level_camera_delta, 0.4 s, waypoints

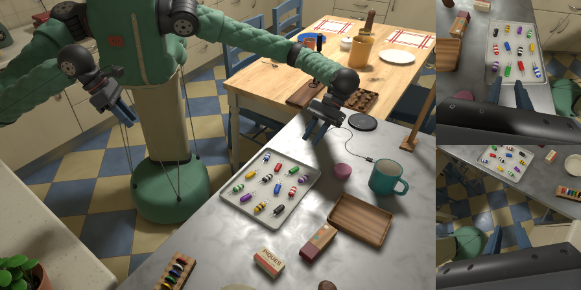R -286 502 718, 49 87 -8, 3 -11 -99, 28. L 270 643 762, -50 76 -42, -62 3 79, 28. Camera 1615, -4 65 76, 100 6 0

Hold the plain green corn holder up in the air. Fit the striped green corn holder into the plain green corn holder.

R581537469504486503500 L495530488503508500500
